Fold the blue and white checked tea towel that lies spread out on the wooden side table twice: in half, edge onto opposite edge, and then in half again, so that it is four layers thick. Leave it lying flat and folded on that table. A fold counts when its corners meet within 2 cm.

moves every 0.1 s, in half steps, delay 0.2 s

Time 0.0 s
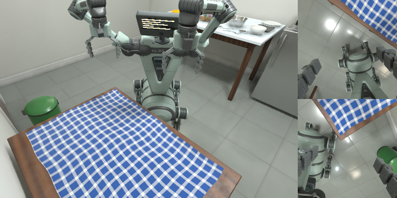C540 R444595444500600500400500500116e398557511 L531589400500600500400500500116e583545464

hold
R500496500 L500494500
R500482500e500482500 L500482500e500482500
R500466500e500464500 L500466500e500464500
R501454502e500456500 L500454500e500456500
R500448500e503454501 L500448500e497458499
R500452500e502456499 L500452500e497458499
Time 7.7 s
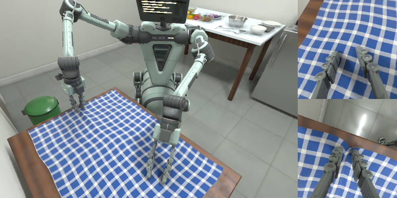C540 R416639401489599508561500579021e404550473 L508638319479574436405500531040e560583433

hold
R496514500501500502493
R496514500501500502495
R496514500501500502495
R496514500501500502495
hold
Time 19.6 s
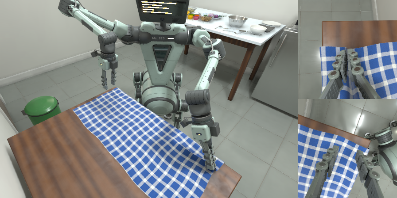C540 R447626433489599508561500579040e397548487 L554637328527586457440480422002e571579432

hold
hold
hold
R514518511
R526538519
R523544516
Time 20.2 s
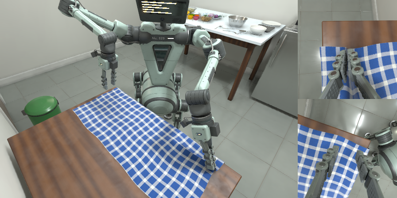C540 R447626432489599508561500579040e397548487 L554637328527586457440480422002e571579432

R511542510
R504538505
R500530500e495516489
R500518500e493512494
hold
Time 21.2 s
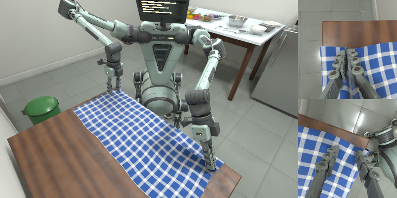C540 R452639436489599509561500579040e397550483 L554637328527586457440480422002e571579432

hold
hold
hold
hold
hold
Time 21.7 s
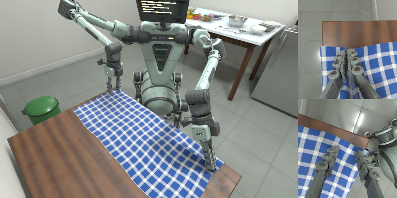C540 R452639436489599509561500579040e397550483 L554637328527586457440480422002e571579432

R500508500500500500490
R500508500500500500490
R500510500500500500490
R500512500500500500490
R497512499500500500490
R497514499501500502490
R497514499499500503490
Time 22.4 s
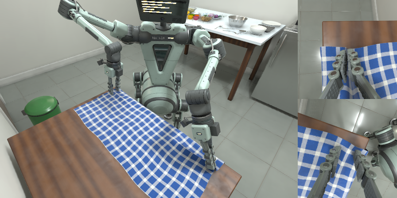C540 R452639436490599508561500579030e397550483 L554637328527586457440480422002e571579432

R498516501499500503490
R496516502501502502490
R496516500501502502490
R496514500501500502494
R496514500501500502495
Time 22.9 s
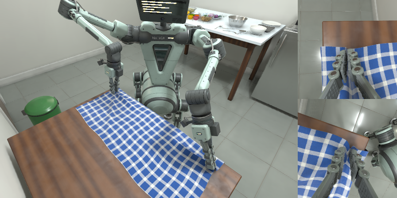C540 R452639436490599508562500579010e397550483 L554637328527586457440480422002e571579432

hold
hold
hold
hold
hold
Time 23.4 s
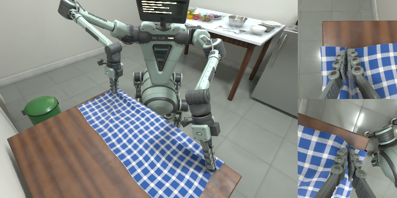C540 R452639436489599509562500579003e397550482 L554637328527586457440480422002e571579432

hold
hold
hold
hold
hold
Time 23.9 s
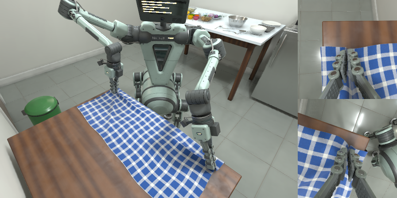C540 R452639436489599509562500579003e397550482 L554637328527586457440480422002e571579432

hold
hold
hold
hold
hold
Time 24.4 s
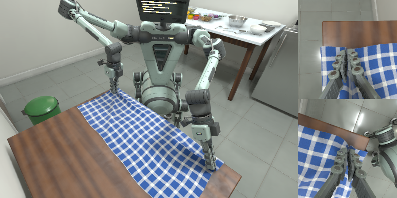C540 R452639436489599508562500579003e397550482 L554637328527586457440480422002e571579432

hold
hold
hold
hold
hold
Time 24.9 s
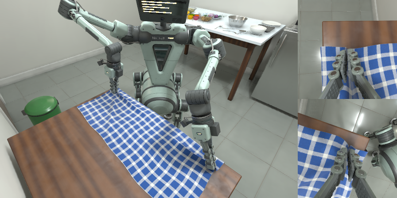C540 R452639436489599509562500579003e397550482 L554637328527586457440480422002e571579432

hold
hold
hold
hold
hold
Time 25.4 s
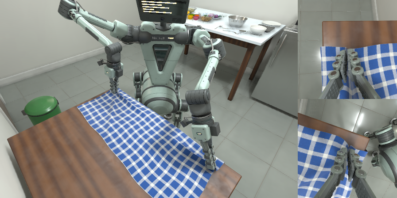C540 R452639436489599509562500579003e397550482 L554637328527586457440480422002e571579432

hold
hold
R498508501 L499498498498502501500
R499488503500504500500 L499486498496504502500
R500462504500508500500 L500468496495508504500
R502438505498508501500 L501452497492510506500
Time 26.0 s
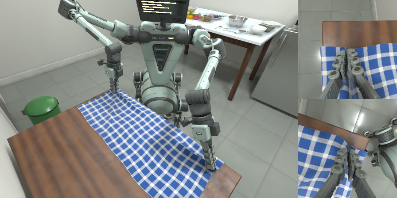C540 R452639436489599509562500579003e398550482 L554637328526586456440479423002e572578432

R505426506499508503500 L502442499490508507500e540454515
R505420506501508502500 L503434503489508509500
R502416505502508499500 L507424506485506511500
R505414506502508499500e506480519 L512418508484506514500
R505416506501506502500e509478516 L516414510484506514500
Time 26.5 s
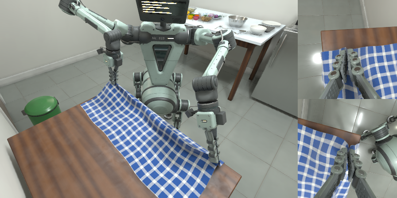C540 R453623437490599509567500574003e398545489 L554624328518583448435470430002e582568435

R505416506501504502500 L518414511483504516500
R508414507500504500500 L520412515482504519500
R510416513 L526414519480502520500
R514420516 L530420522480500518500
R517430519 L531432525483500516500
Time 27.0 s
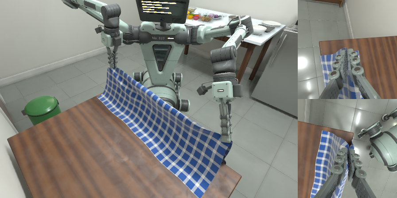C540 R454599439491599509571500570003e401539494 L559600331504575434438450439002e600556444

R519444518 L529446526485500516500e557484542
R511470510 L520470515492500510500
R503492503 L507492506
hold
hold
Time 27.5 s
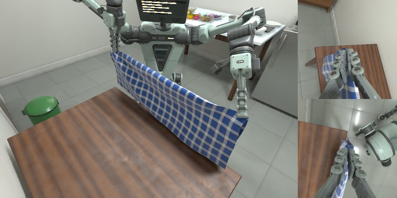C540 R459582444491599509571500570003e405532498 L566583337493564423447433448002e616551455

hold
hold
hold
hold
hold
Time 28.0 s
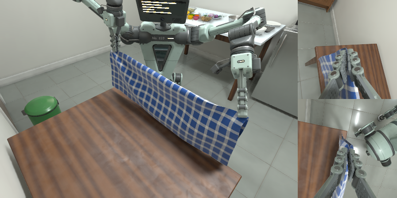C540 R459582443491599509571500570003e405532498 L566583337493565424447433448002e616551455

hold
hold
hold
hold
hold
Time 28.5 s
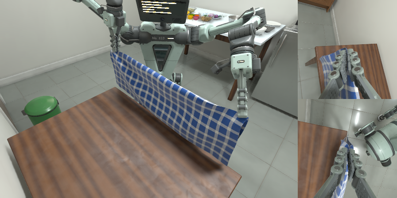C540 R459582443491599509571500570003e405532498 L566583337493565424447433448002e616551455

hold
hold
hold
hold
hold
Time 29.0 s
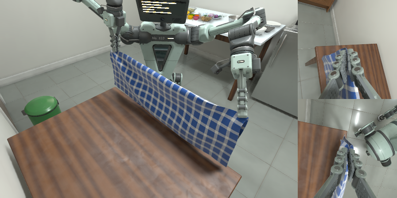C540 R459582443491599509571500570003e405532498 L566583337493565424447433448002e616551455

hold
hold
hold
hold
hold
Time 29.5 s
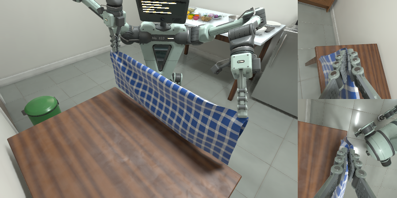C540 R459582443491599509571500570003e405532498 L566583337493565424447433448002e616551455

hold
hold
hold
hold
hold
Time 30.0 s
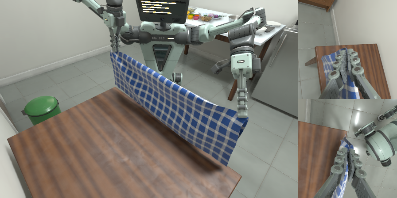C540 R459582443491599509571500570003e405532498 L566583337493565424447433448002e616551455

hold
hold
hold
hold
hold
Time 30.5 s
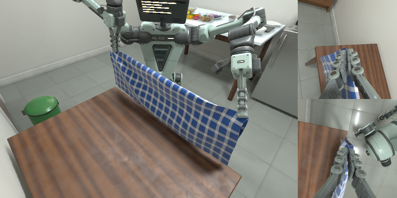C540 R459582443491599509571500570003e405532498 L566583337493565424447433448002e616551455

hold
R478512481 L480512480
R458524460 L459526459
R446536448e481528478 L447538447
R446542448e482530475 L447540447
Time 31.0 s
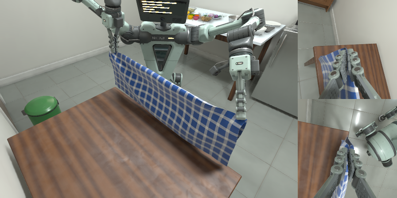C540 R456584441490599509571500570003e405533497 L563585334493565424447433448002e614552454

R446548448e486528478 L446546448
R446554448e486528478 L446554448
R451560450e487528477 L452560452
R453562455e488528479 L455560455
R456562456e491526480 L457560458
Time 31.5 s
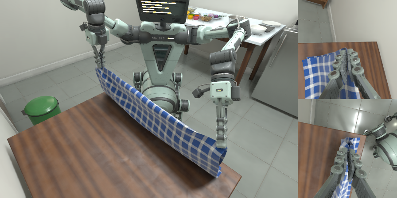C540 R441597426491599510571499570003e400541491 L549598320494565424447434447002e596559441

R457558458e493524479 L458556460
R461552463 L461552463
R465548466 L464548464
R468544468 L467542467497500499500
R472538473 L472538473
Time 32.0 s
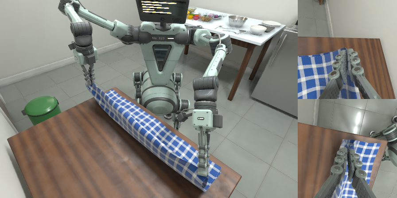C540 R429613415491599510571500570003e398548486 L537614309493565424447433447002e578573434

R484522483 L486522484
hold
R500498500
hold
hold
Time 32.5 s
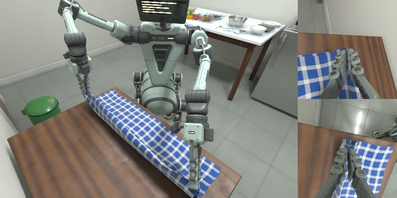C540 R425619410491599510571500570003e398550482 L532621304493564424447433448002e561585432

hold
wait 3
R498488495 L499488494494500507500
R496476486 L498476486490500511500
R498470486 L500472487490500511500
R498472490 L497474493491500509500
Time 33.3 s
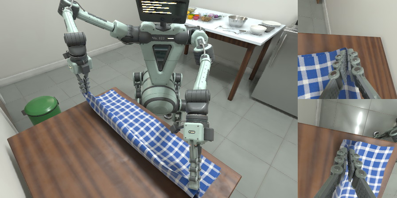C540 R424618410491599510571500570003e398550482 L532620304492563423448431449002e562584432

R499474494501500502500 L499474494493500508500
R501476497 L502478495
R500486500 L501486497497500503500
L498494501498500501500
L502500499
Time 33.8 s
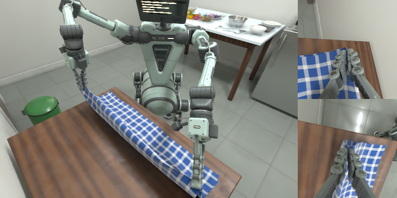C540 R424611407490599510572500570003e400547481 L532613301488556418453424454002e565582432

hold
hold
R500500500
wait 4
R510482513503500497500 L512480512505500496500
R523464527506500493500 L523462527510500489500
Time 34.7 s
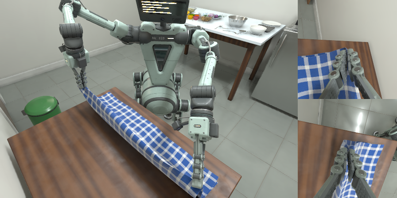C540 R424610407490599510571500570003e401547481 L532612301488556418454424455002e566581432

R532452536507500492500e499494512 L533448538513500485500
R534454542509500491500 L534450542515500484500
R538452544511500491500 L540448544517500484500
R542448549511500491500 L542444549519500483500
R544448553511500491500 L544444553520498482500
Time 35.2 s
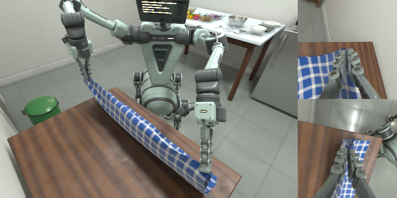C540 R430601414496599515571493570003e400545484 L538603308493564423447433449002e574571434

R545450554510500489500 L545446554521500479500
R547456555512500488500 L547450555522500477500
R548462557513500490500 L548458557524500476500
R546472554511500491500 L547468555524500476500
R546478552511500491500 L546476552526498475500
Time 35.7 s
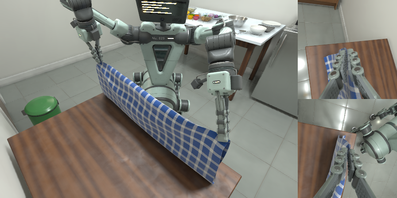C540 R441588427504597523570481569003e401541489 L549589321505575434437451439002e578559438

R540486545510500489500 L542484545526498475500
R534492537509500491500e494504505 L533490538522500477500
R521496521 L520494524513500485500
L506498508
R500500500
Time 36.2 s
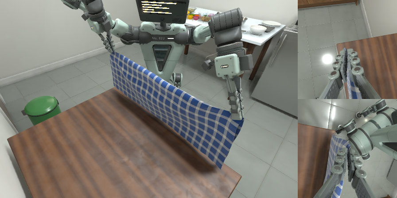C540 R454582442513594533567467566003e400540492 L561581335524585454429483431002e574554440

R500500500501502497500 L500502500
R500500500
R500500500500500500500
hold
hold
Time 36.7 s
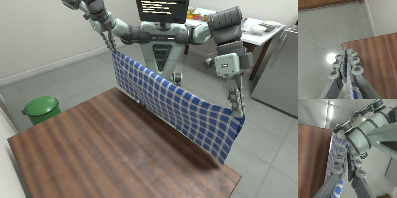C540 R455582443515593534567466565003e400540493 L562581336526586456429486431002e573554440

hold
hold
hold
hold
hold
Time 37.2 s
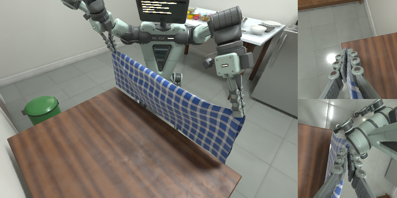C540 R455582443514593534567466566003e400540492 L562581336526586456429486431002e573554440

hold
hold
hold
hold
hold
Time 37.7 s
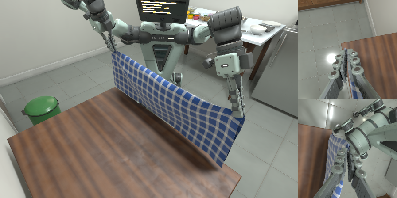C540 R455582443514593534567466566003e400540492 L562581336526586456429486431002e573554440

hold
hold
hold
hold
hold
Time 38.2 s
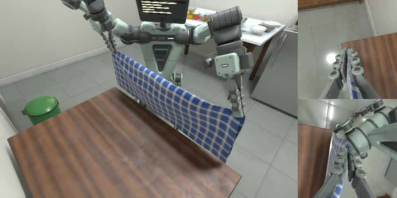C540 R455582443514593534567466566003e400540492 L562581336526586456429486431002e573554440

hold
hold
hold
hold
hold
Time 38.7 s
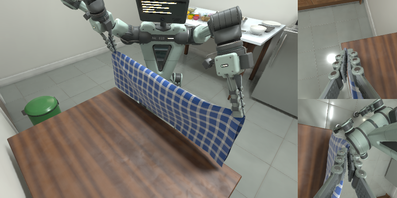C540 R455582443514593534567466566003e400540492 L562581336526586456429486431002e573554440

hold
hold
hold
hold
hold
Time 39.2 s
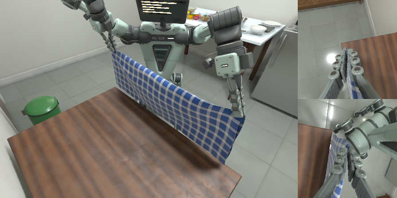C540 R455582443514593534567466566003e400540492 L562581336526586456429486431002e573554440

hold
hold
hold
hold
hold
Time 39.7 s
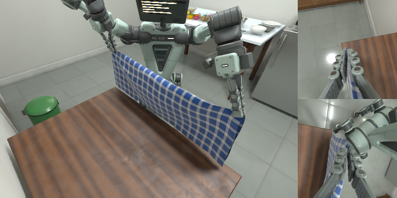C540 R455582443514593534567466566003e400540492 L562581336526586456429486431002e573554440

hold
hold
hold
hold
R489510485490500511500 L488510483499500503500
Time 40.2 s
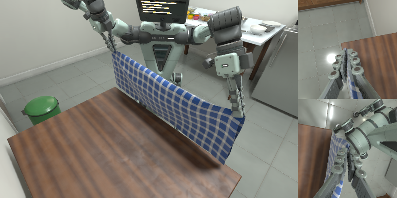C540 R455582443514593534567466566003e400540492 L562581336526586456429486431002e573554440

R477520469479500521500 L476522467494500507500
R468530458478500523500 L462534456488500512500
R459536453479500523500 L460540450483500516500
R453546449482500519500 L453548449480500518500
R450556448486500513500 L449556446478500519500
